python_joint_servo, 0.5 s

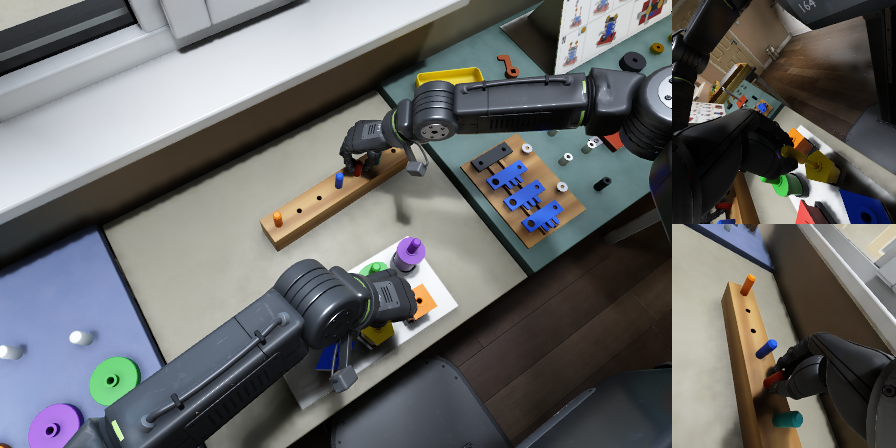R joints 92 38 -110 88 87 -34 7, 591 -107 851, 0 0 -100, 70 71 0, 9, tips 12 28 106, 21 51 106, 5 50 106, -9 34 55, -18 33 50. L joints 102 46 -104 130 112 -47 -31, 330 37 944, -1 -1 -100, 26 97 -1, 8, tips 13 -28 105, 20 -52 105, 5 -46 106, -8 -35 50, -18 -34 45. Torso joints 664. Base. Camera 300 172 1535, 29 -24 -93, -54 -84 5
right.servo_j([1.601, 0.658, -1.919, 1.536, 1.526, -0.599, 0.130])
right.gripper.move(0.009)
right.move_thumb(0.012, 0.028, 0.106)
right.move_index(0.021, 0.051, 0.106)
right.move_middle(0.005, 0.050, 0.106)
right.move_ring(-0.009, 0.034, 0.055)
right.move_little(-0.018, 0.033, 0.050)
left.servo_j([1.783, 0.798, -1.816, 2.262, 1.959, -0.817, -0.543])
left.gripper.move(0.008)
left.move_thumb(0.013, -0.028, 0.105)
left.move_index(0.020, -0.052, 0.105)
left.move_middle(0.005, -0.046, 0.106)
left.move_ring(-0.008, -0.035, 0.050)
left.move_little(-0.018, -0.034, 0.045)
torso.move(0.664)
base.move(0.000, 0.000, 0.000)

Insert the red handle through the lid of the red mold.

right.servo_j([1.599, 0.657, -1.920, 1.534, 1.526, -0.599, 0.129])
right.gripper.move(0.000)
right.move_thumb(0.013, 0.041, 0.102)
right.move_index(0.019, 0.044, 0.105)
right.move_middle(0.005, 0.046, 0.104)
right.move_ring(-0.009, 0.034, 0.052)
right.move_little(-0.018, 0.033, 0.048)
left.servo_j([1.776, 0.797, -1.821, 2.261, 1.949, -0.811, -0.544])
left.gripper.move(0.000)
left.move_thumb(0.014, -0.034, 0.103)
left.move_index(0.019, -0.048, 0.104)
left.move_middle(0.005, -0.044, 0.104)
left.move_ring(-0.008, -0.035, 0.051)
